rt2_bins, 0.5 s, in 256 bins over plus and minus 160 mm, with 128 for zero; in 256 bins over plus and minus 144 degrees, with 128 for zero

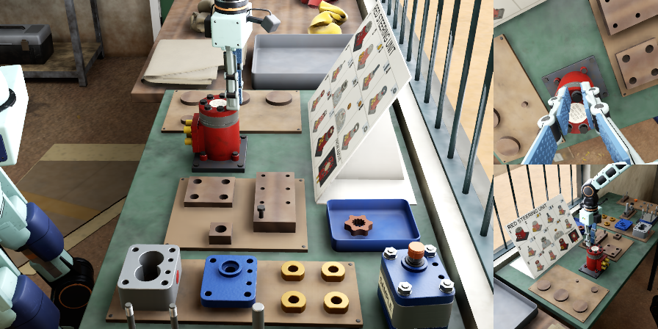R 515 28 969, 0 0 -100, -39 -92 0, 19. Base. Camera 314 -1095 1527, 16 83 -53, 98 -21 -2

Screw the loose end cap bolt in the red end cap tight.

0 127 133 128 128 128 185 220 128 128 128
